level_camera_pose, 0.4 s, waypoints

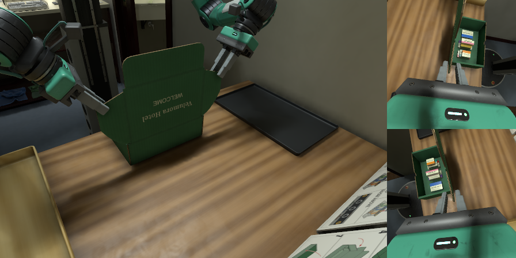R -199 301 473, 53 79 31, 51 -1 -86, 21. L 83 300 676, -50 78 -36, -58 0 81, 20. Base. Camera 1279, 2 61 80, 100 -4 0
R450575368553579531551499414021 L521575419450578464442500581020 B500500500

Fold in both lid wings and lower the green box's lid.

R456585373558579520535499406010 L514584416459579454425500567010
